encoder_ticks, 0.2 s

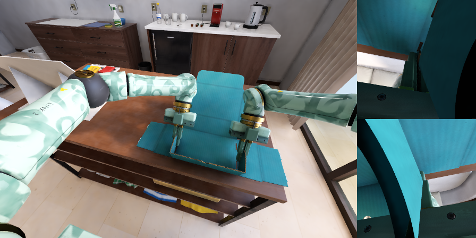R joints 108 20 -116 75 -86 111 -169, 465 -125 35, -60 1 -80, -1 -100 -1, 3. L joints 99 20 -102 73 162 -123 95, 466 110 36, -60 0 -80, 0 -100 0, 2. Torso joints 220. Base. Head 16 46. Camera 193 22 455, 67 19 -72, 28 -96 0
3273,2272,726,2902,1065,3316,122,3,3176,2270,892,2878,3895,647,3131,2,220,0,0,2048,2230,2569

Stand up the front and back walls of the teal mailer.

3276,2272,726,2902,1065,3318,120,0,3179,2269,892,2877,3897,646,3132,0,218,0,0,2048,2230,2569
